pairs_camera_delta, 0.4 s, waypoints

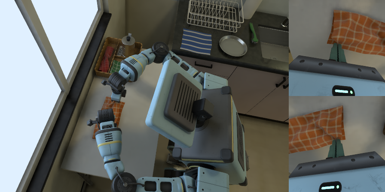R -155 24 1245, -9 49 87, 20 -85 50, 2. L -193 198 1143, -8 49 87, 20 -84 50, 2. Base. Camera 1183, 7 -50 -87

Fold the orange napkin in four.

R: position x=+13 y=+16 z=+21 rotation rx=-0.3 ry=+0.7 rz=-0.4 grip=-2 | L: position x=+13 y=+17 z=+21 rotation rx=+0.2 ry=+0.7 rz=-0.4 grip=-2 | base forward=+0 left=+0 turn_left=+0.0
